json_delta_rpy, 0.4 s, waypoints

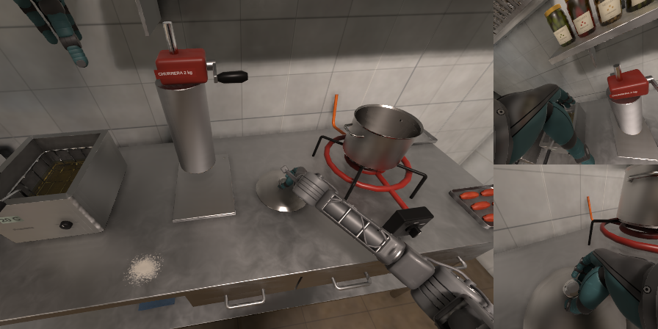R 652 -378 56, 51 26 -82, 43 -90 -1, 44, tips 15 17 124, 24 77 125, 6 77 125, -10 40 67. L 646 56 568, 6 -9 -99, -98 -17 -5, 96, tips 15 12 123, 21 -106 124, 4 -106 125, -13 -107 122. Base. Camera 235 -33 657, 65 -29 -70, -41 -91 0

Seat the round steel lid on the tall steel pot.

{"right": {"position": {"x": 0.0, "y": -0.1, "z": 0.0}, "grip": 0.39, "thumb": {"thumb_x": -0.1, "thumb_y": 0.8, "thumb_z": 0.0}, "index": {"index_x": 0.1, "index_y": -3.5, "index_z": 0.2}, "middle": {"middle_x": 0.0, "middle_y": -9.0, "middle_z": 0.0}, "ring": {"ring_x": 0.0, "ring_y": 0.2, "ring_z": -0.3}}, "left": {"position": {"x": -0.1, "y": -0.1, "z": 0.1}}, "base": {"forward": -0.5, "left": 0.1, "turn_left": 0.0}}
